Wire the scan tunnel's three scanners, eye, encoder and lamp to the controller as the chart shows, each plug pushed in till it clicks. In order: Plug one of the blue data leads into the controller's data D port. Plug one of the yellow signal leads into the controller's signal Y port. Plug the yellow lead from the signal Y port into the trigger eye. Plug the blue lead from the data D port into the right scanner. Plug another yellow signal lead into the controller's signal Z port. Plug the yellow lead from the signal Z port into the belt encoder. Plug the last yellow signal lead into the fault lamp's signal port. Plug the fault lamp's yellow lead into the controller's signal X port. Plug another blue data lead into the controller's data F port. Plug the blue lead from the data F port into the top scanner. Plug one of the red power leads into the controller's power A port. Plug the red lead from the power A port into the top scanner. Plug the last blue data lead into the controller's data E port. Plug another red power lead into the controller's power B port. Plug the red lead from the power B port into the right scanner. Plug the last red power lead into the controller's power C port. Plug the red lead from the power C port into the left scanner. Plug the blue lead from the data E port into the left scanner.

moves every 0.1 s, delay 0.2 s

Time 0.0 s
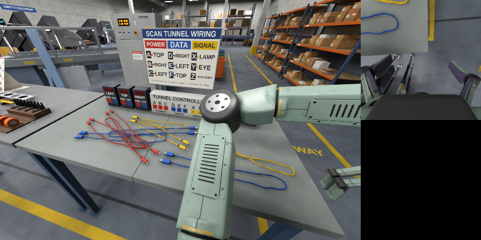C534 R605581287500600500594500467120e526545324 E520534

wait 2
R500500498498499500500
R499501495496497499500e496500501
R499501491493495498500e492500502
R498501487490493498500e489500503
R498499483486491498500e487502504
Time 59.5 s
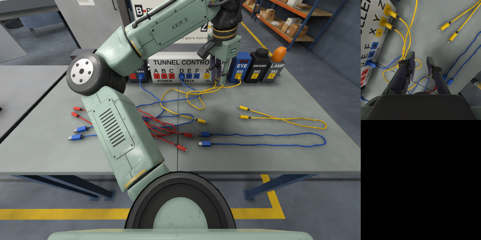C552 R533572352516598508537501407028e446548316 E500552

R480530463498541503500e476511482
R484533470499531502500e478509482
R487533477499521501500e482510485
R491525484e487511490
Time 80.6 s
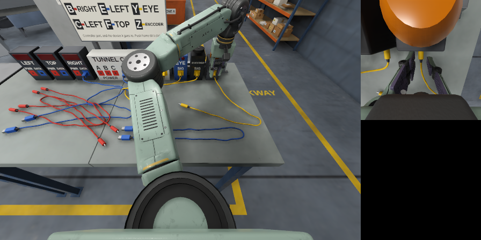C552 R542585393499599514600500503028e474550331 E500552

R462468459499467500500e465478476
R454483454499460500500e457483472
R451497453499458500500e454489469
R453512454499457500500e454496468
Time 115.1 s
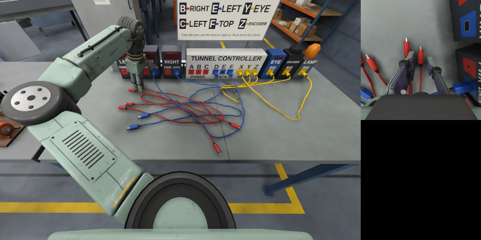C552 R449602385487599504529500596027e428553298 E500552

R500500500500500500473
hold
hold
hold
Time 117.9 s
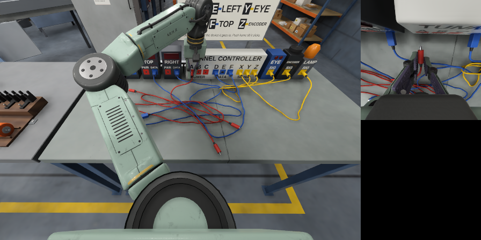C552 R514590391500599513600500500012e452550321 E500552

R499503505
hold
hold
hold
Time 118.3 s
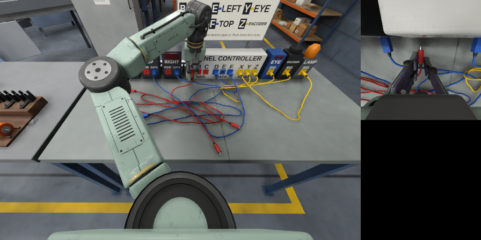C552 R514592393500599513600500500012e453552322 E500552

R500500501
R500500505
R500500509
R500500510
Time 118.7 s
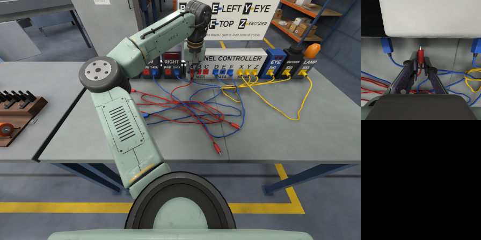C552 R514592394500599513600500500012e453552322 E500552

R500500510
R500500510
R500500510501500500500
R500500511504500500500
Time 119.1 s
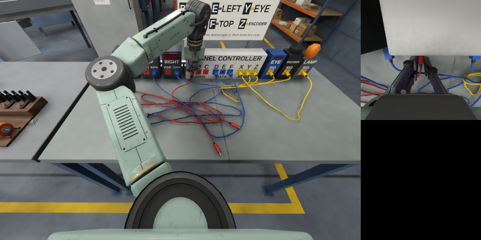C552 R514592398500599513600500500012e456552324 E500552

R500500513507500500500
R500500513
hold
R500500506502500499500
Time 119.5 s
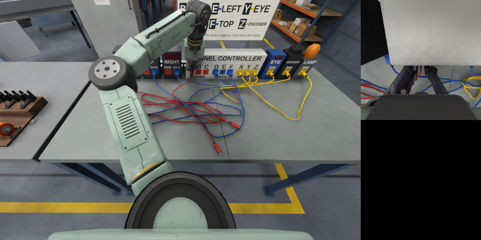C552 R514592400499599515600501500012e457553325 E500552

R500500503501500499500
R500500500499500499500e500497499
R500500499
R500500499499500500500
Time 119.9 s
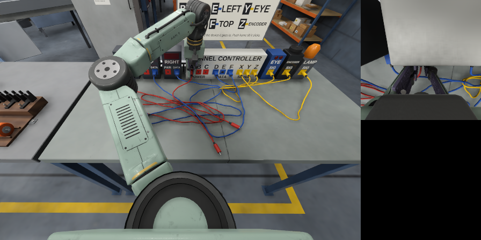C552 R514592400500599514600500500012e457552324 E500552

hold
hold
R500500499499500500515
hold
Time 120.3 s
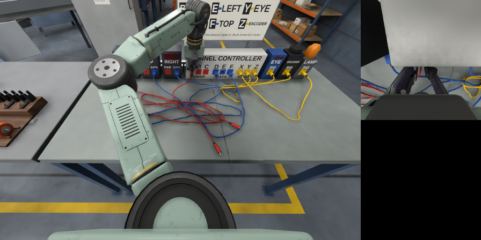C552 R514592400500599514600500500012e457552324 E500552

hold
hold
R500498499
R500487495
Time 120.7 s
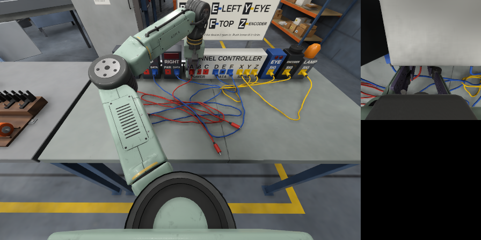C552 R514592400500599513600500500028e457552324 E500552

R497474490500499500500
R487459487500494500500
R474452487500489500500e491474484
R460455488500482500500e487473480
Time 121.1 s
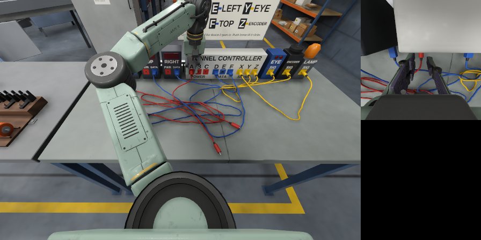C552 R512582396500599513600500503028e456548322 E500552

R450463489500475500500e483478477
R442475488500471500500e479485477
R438484488500470500500e476490475
R436493487500470500500e475494475
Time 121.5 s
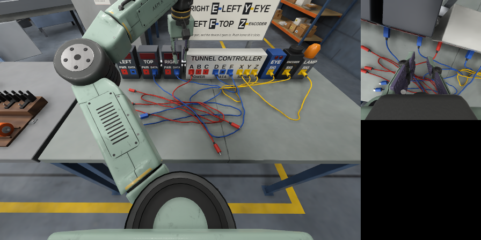C552 R492567391496599513594499535028e449538313 E500552

R435499487499470501500e476496474
R436506488499470501500e477501475
R436513488500470501500e477503475
R442522489500472500500e478508479
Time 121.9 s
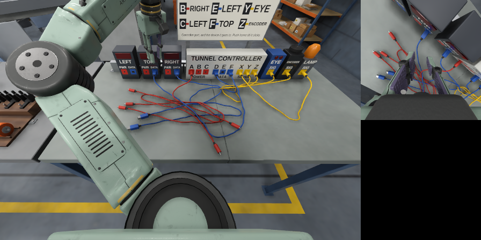C552 R466566386491599510571500571028e439537302 E500552

R448529490500473500500e480511482
R460533492500480500500e483514486
R471532494500487501500e486514489
R481525496500493501500e490511493
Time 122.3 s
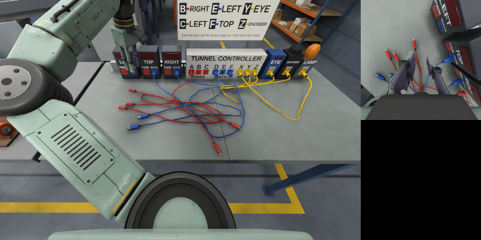C552 R445577382488599506541499591028e430541294 E500552

R488517498
R494508499
hold
hold
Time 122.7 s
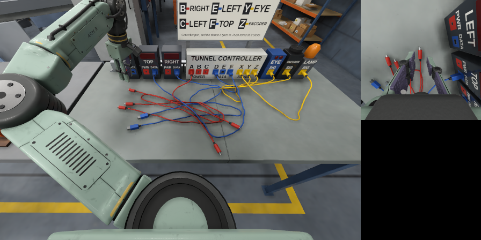C552 R439584381487599505535500594028e427545292 E500552

R501500500
R501502500
R503510499
R505520498500499500500
R507529497
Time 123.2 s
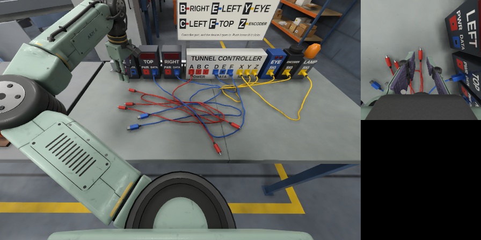C552 R439585381487599505535500594028e426546292 E500552

R507533497500499500500e494512498
R505529498
R503522499
R501513500
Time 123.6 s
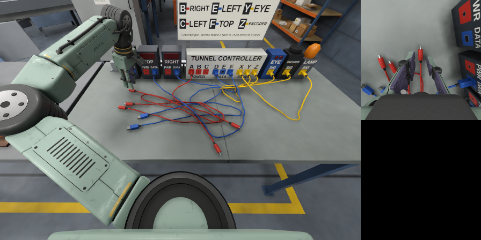C552 R442597379487599505534500594028e424551291 E500552

R500507500
hold
R500501500
hold
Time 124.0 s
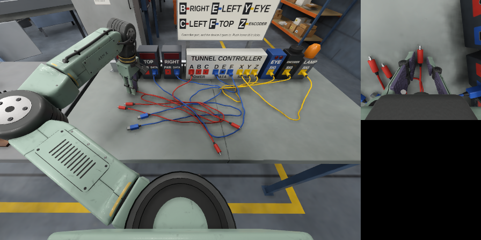C552 R442602379487599505534500594028e423553291 E500552

hold
R500500500499499500472
hold
R500500500500500500500
hold
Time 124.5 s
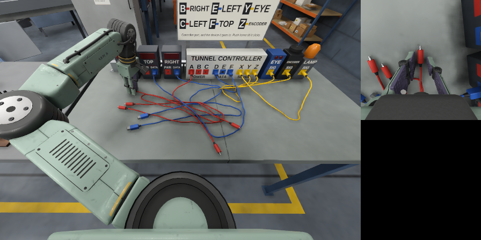C552 R442602379487599504533500594024e424553291 E500552

hold
hold
hold
hold
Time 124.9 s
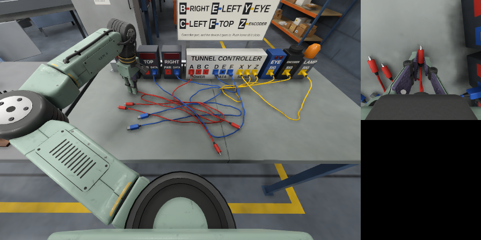C552 R442602379487599505533500594013e424553291 E500552

R500498500
R500490500
R500481500
R500475500500504500500
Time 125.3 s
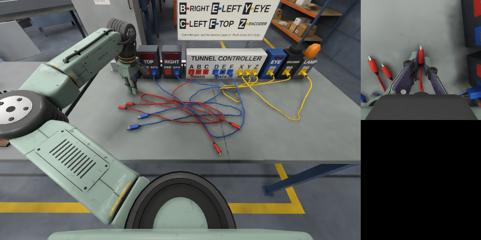C552 R442601379487599505533500594012e424552291 E500552

R501474500500510500500e504487499
R502475501500520500500e503489498
R504476503500529500500e502492498
R508479506500536500500e502497502
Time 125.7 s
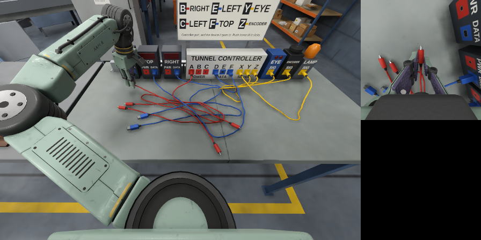C552 R443590380488599507547500588012e425548291 E500552

R513483509500540500500e503500506
R517490511500541500500e504504509
R518497513500541500500e505507513
R518503515500539500500e505510513
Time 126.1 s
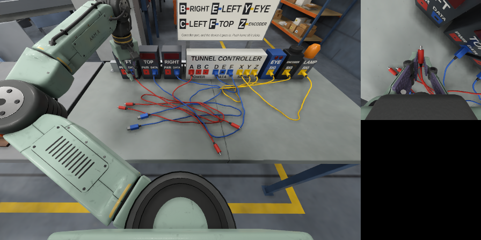C552 R447583383493599512586500552012e426548293 E500552

R516509516500535500500e505511514
R511515514500525500500
R507519513501515500500
R503518510501507500500
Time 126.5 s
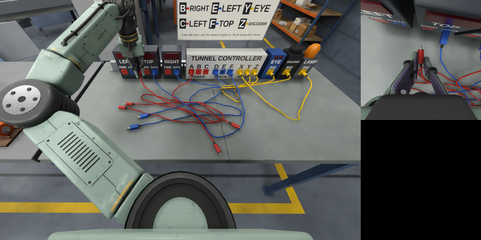C552 R454586389499599513600500506012e428552298 E500552

R501515507
R500508505
R500503504
R500500503
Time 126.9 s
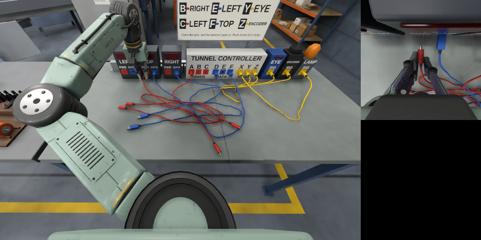C552 R454593392500599514600500500012e429556300 E500552

hold
hold
hold
R500500504
R499500509
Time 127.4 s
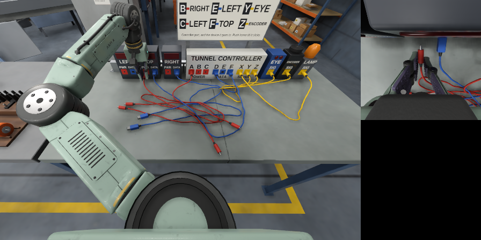C552 R454593393500599514600500500012e429556301 E500552

R500501511
R500500510
R500500510
R500500510
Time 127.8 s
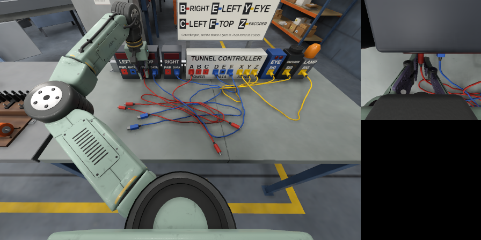C552 R454593397500599514600500500012e431556304 E500552

R500500512503500500500e503499502
R500500514506500500500e500499499
R500500513507500500500
hold
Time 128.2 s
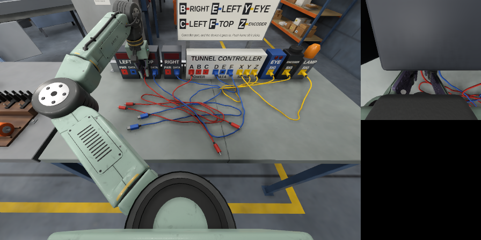C552 R454593400501599515600499500012e433556306 E500552

R500500506503500500500
R500500502500500500500
R500500500499500500500
R500500499499500501500
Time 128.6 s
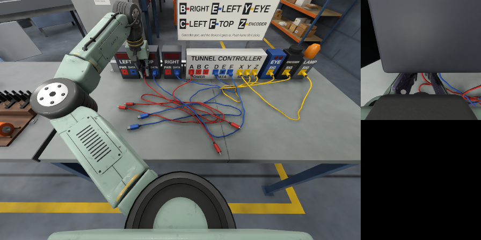C552 R454593400501599516600500500012e433556306 E500552

R500500499499500501500
R500500499499500500500
hold
hold
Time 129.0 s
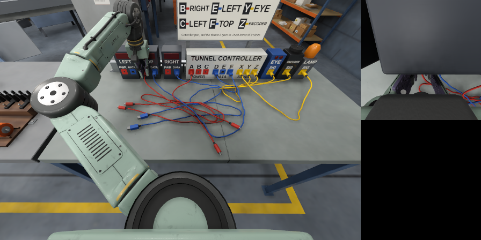C552 R454592400500599515600500500012e433556306 E500552

R500501499499500500515
hold
hold
hold
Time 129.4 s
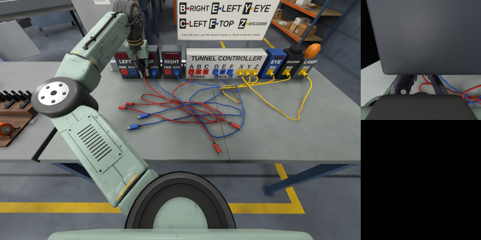C552 R454593399500599514600500500017e433556306 E500552

hold
hold
R500493497
R500481493
R501470487500496500500
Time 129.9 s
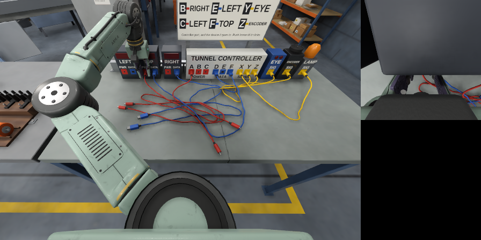C552 R454593399500599514600500500028e433555306 E500552

R502464481500489500500e498478488
R502465475500480500500e496475483
R503467470500470500500e495475480
R504474465500462500500e494478478
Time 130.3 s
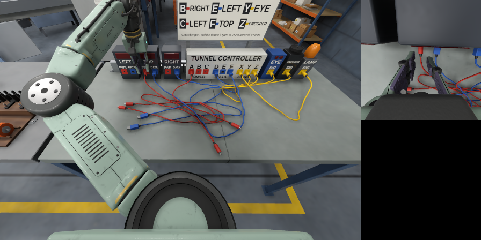C552 R455581393499599514600500510028e432548301 E500552

R505481461500458500500e493479475
R505489458499458499500e492482473
R505493457499457499500e492483472
R505498456499457499500e493484472
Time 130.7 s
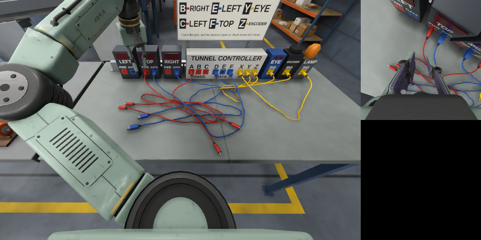C552 R456571379491599512581500558028e429539291 E500552

R505503456499458500500e494485471
R505508457499458500500e493491473
R505514458499457499500e490503479
R505521462499458499500e488509481
